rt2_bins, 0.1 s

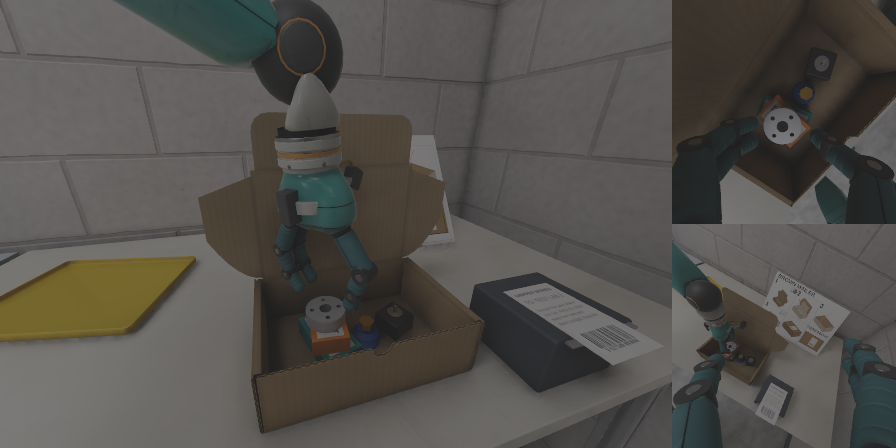R 398 -226 440, 72 38 -59, 63 -70 32, 126, tips 0 -75 146, 12 74 147, -12 74 147. L 457 5 99, 9 -8 -99, -65 -76 0, 56, tips 0 37 145, 12 -36 146, -12 -36 146. Base. Camera 201 -2 275, 94 -2 -35, -2 -100 0

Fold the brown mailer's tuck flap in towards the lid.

0 128 128 128 128 128 128 0 128 128 128 128 128 128 128 128 128 123 127 144 128 128 128 140 128 128 128 128 128 128 128 128 128 128 128 128
